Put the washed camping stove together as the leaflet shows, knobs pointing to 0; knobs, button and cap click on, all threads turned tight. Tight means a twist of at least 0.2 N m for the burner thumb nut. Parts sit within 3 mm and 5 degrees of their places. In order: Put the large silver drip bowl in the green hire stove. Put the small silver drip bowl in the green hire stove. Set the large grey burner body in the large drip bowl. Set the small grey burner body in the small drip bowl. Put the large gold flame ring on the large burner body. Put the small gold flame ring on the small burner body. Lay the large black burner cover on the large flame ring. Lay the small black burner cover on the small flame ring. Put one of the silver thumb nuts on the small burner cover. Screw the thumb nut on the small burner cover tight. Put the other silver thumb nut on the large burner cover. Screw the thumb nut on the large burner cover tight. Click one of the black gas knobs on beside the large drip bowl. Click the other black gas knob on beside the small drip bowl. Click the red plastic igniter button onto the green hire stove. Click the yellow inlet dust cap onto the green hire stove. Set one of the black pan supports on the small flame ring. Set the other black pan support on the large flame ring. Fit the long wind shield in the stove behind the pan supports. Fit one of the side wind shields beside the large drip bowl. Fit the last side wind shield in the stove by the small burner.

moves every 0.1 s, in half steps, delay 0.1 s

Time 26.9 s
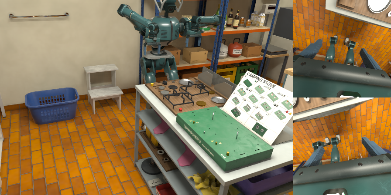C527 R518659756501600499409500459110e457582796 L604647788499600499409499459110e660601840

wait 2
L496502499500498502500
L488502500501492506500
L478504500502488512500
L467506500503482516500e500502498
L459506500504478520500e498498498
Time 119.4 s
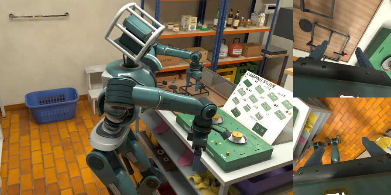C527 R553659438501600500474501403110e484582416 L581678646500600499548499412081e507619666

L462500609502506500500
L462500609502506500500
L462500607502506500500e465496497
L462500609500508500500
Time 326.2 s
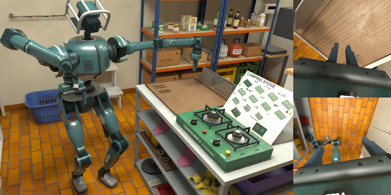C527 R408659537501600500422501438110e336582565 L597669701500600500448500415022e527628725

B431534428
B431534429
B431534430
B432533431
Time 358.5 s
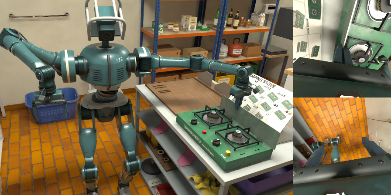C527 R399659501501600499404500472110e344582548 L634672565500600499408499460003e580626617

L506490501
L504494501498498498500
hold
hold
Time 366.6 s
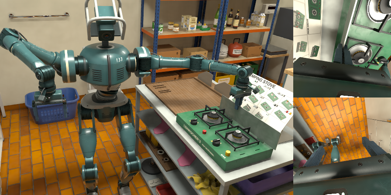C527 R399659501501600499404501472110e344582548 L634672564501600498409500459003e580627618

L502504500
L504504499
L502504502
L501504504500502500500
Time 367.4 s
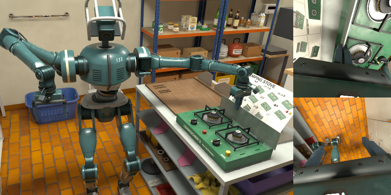C527 R399659501501600499404501472110e344582548 L634672565501600498408500460003e580627618

hold
L500506500
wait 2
L504504501
hold
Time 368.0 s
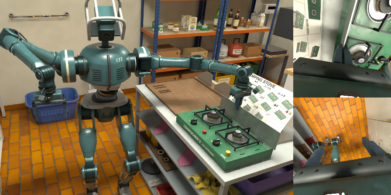C527 R399659501501600499404501472110e344582548 L634672565500600498408499460003e580627618

L500504500
L495504497
L495504495500498500500
hold
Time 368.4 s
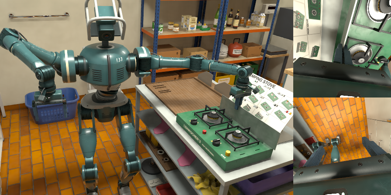C527 R399659501501600499404501472110e344582548 L633672564501600498408500460003e580627618

L504504497
L509504502
L507504505
L503504507502502498500
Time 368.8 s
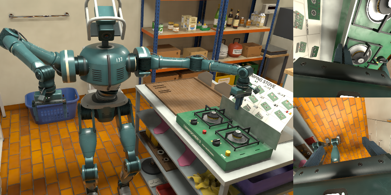C527 R399659501501600499404501472110e344582548 L634672564499600497409498460003e580627617

L497504507
L493504503
L496504499
L502504498
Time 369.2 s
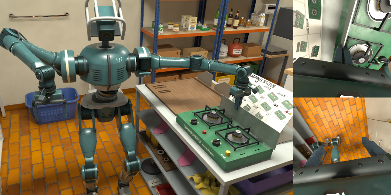C527 R399659501501600499404501472110e344582548 L633672565501600498408500460003e580627619

hold
L504506497
hold
hold
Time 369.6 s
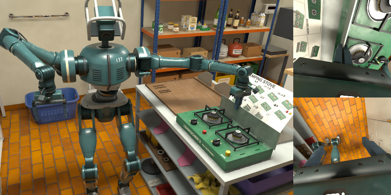C527 R399659501501600499404501472110e344582548 L634672565500600498408500460003e580627618

hold
L502498500
L502492500
L504486501
L507484503
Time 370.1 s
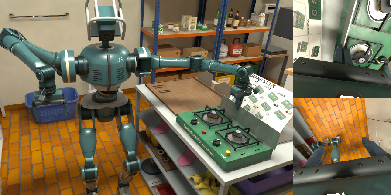C527 R399659501501600499404500472110e344582548 L634672565500600499408500460003e580627617

hold
hold
hold
L494498511
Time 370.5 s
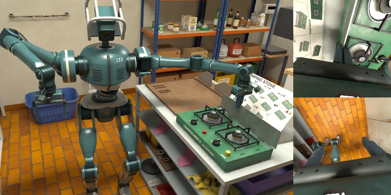C527 R399659501501600499404500472110e344582548 L635671565500600499408500460003e580626616

L486500523
L484500532
L481500530
L483500526
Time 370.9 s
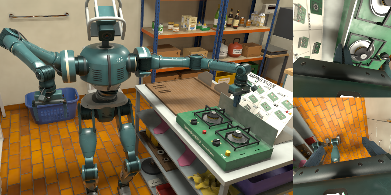C527 R399659501501600499404500472110e344582548 L632671571500600499408500460003e580627625

L484502523
L490500514
hold
L500498500
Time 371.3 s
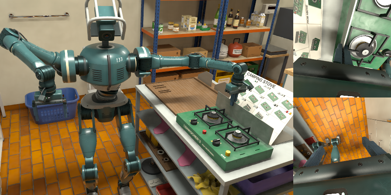C527 R399659501501600499404500472110e344582548 L630672574500600499408500460003e580627630

L502500500
L500502500
L500502500
L500502500
L500502500
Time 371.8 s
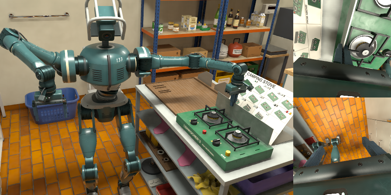C527 R399659501501600499404500472110e344582548 L630672574500600499408500460003e580628630

L500504498
hold
L500500500
L500498500
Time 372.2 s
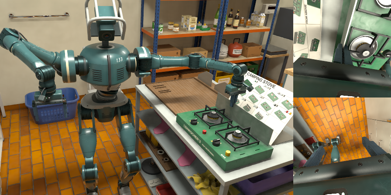C527 R399659501501600499404500472110e344582548 L630673574500600499408500460003e580628630

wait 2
L500504500
L500510500
L500512500
L500508500
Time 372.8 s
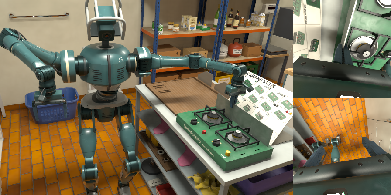C527 R399659501501600499404500472110e344582548 L630675574500600499408500460003e579628630

L500504500
hold
hold
L500504498500500502519
hold
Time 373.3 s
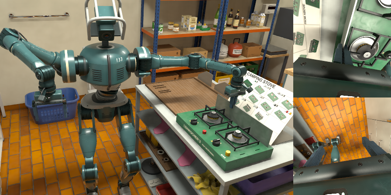C527 R399659501501600499404501472110e344582548 L630676574501600498408500460003e579628631

hold
hold
hold
hold
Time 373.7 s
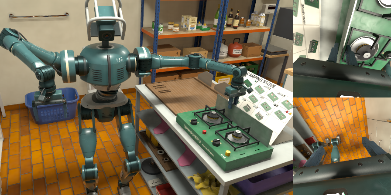C527 R399659501501600499404500472110e344582548 L630676574500600498408499460022e579628630

L500488500
L500468502
L504448497502498500500
L506438489502496500500e501482471
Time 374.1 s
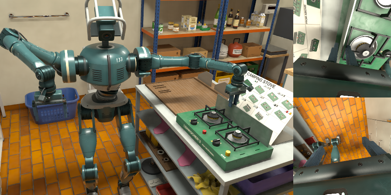C527 R399659501501600499404500472110e344582548 L630670574500600499408499460022e580627629

L510444478502494500500
L513460473502494500500
L512480477502494500500
hold
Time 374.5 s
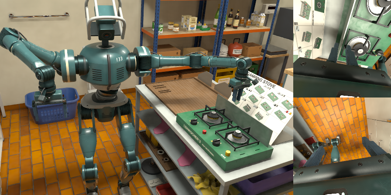C527 R399659501501600499404500472110e344582548 L632662569500600500410500456022e580624620

L502498498
hold
hold
B498499499
B493498497
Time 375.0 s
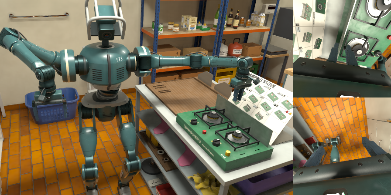C527 R399659501501600499404500472110e344582548 L632661569500600500410500456022e580624620

B486496493
B479494488
B471492484
B464490481
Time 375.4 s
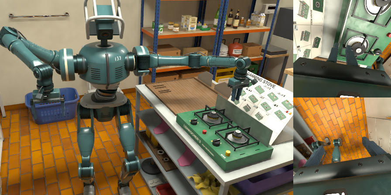C527 R393659507501600499403500474110e338582558 L628661570500600500409500458022e576624623

B457488478
B451486475
B446485472
B441484469
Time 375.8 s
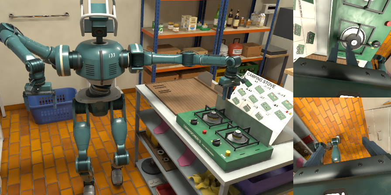C527 R376659527501600499402500481110e323582583 L614661574500600500407500464022e565624631

B437483466
B434482465
B431481463
B429481462
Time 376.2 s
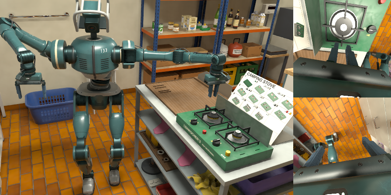C527 R353659558501600499400501490110e306582620 L595661581500600500404500473022e552624643

B428481462
B428481462
B428481462
B429481463
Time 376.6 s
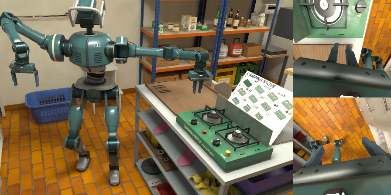C527 R332659596501600499400501501110e292582663 L575661591500600500401500484022e538624658

B432482464
B434482465
B438483467
B443484470
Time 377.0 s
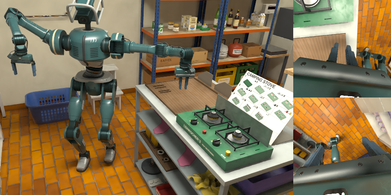C527 R315659633500600499401501512110e283582703 L557661603500600500400500495022e528624673

B448486473
B454488476
B460489478
B467490482
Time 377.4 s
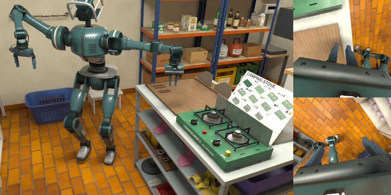C527 R306659662500600499402501519110e279582732 L544661614500600500400500502022e521624684

B473492486
B480494490
B488497493
B495499498
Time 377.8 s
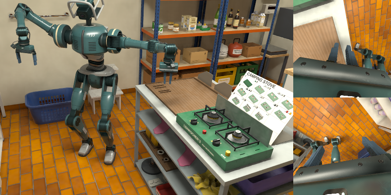C527 R302659676500600499403501523110e278582745 L538661619500600500400500506022e518624690

B498503504
B496508512
B492515520
B488520528
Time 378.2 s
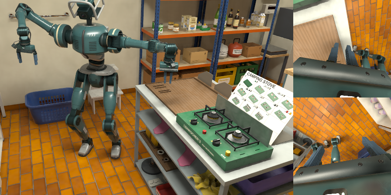C527 R306659675501600499402501521110e282582742 L543661622500600500400500504022e523624694

B485525535
B482529540
B480532545
B478535548
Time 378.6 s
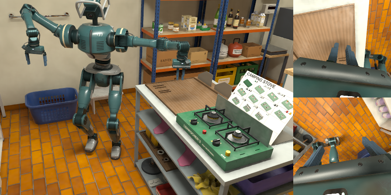C527 R326659670500600499401501511110e297582734 L568661642500600500400500494022e542624713

B477536551
B477537551
B478536551
B479535549
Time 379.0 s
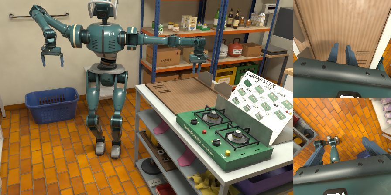C527 R356659666500600499400500496110e318582725 L599661674500600500402500479022e564624741

B480532546
B482529540
B485525535
B489520528
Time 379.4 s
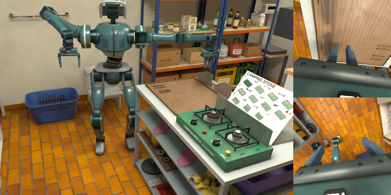C527 R383659667500600499401500484110e336582720 L622661706500600500406500467022e578624766

B492515521
B495509513
hold
hold
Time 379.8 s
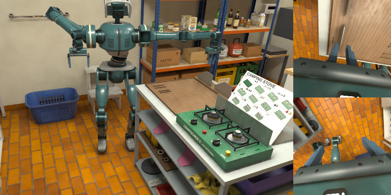C527 R394659668500600499402500478110e342582719 L631661720500600499408500462022e582624775

hold
hold
hold
L495520507
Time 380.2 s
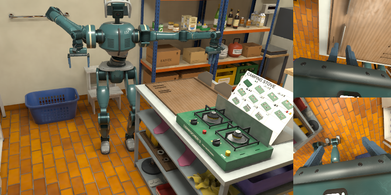C527 R393659668501600499402500478110e342582719 L630661720500600500408500462022e582624774

L492540514500498500500
L492554520
L490556520
L489558518498498500500
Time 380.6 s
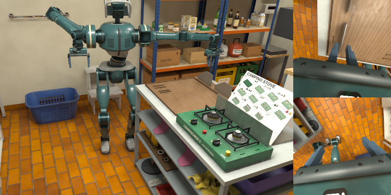C527 R393659668501600499402500478110e342582719 L629670722500600500408500461022e582627781

L489556516
L494548511
L497540505
L500534500
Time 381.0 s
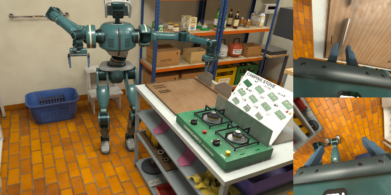C527 R393659668501600499402501478110e342582719 L627680725500600499408500460022e582628786

L500530500
L500520500
hold
hold
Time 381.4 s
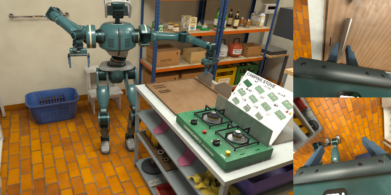C527 R393659668501600499402500478110e342582719 L627686725500600499408500460022e582629786

hold
L500500500500500500478
hold
hold
hold
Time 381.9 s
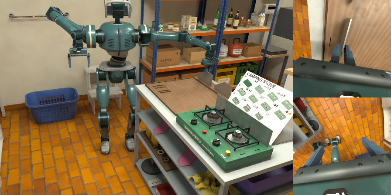C527 R393659668501600499402500478110e342582719 L627686725500600499408500460004e582629786

hold
hold
L500486500
L500464500
L500434500
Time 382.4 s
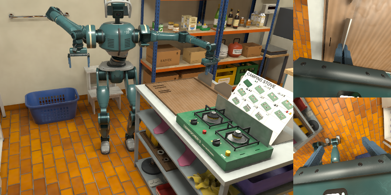C527 R393659668501600499402500478110e342582719 L627684725500600499408500460003e582628786

L500412500
L502400500500494500500
L502404502502486500500
L503420504500476500500
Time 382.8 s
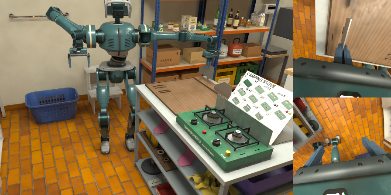C527 R393659668501600499402500478110e342582719 L628666725500600499409499458003e582626783

L505442503500468500500
L507462505500464500500
L507472505500462500500
L505478505500462500500
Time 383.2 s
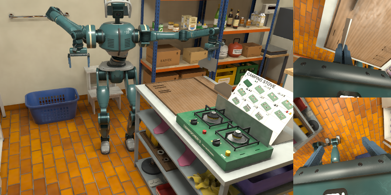C527 R393659668501600499402500478110e342582719 L629655726500600499421499438003e582624780

L505480505500462500500
L505482505500464500500
L505484507500464500500
L505486505500462500500e498490498
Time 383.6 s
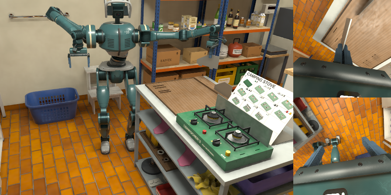C527 R393659668501600499402500478110e342582719 L630651727500600499441499419003e582624779

L505486505500462500500
L505488505500462500500
L505490507500464500500
L505490505500464500500
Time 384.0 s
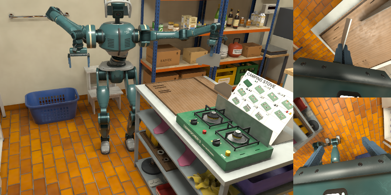C527 R393659668501600499402500478110e342582719 L631648729500600499465499406003e582622778

L505490505500462500500
L505490505500462500500
L505492507500464500500
L505492507500464500500
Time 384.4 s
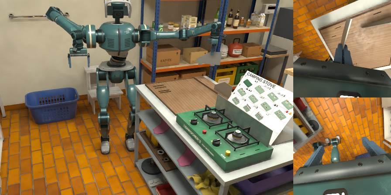C527 R393659668501600499402500478110e342582719 L632646730500600499492499400003e582622778

L505492505500462500500
L505490505498462498500
L507492505500462498500
L507492507500464500500
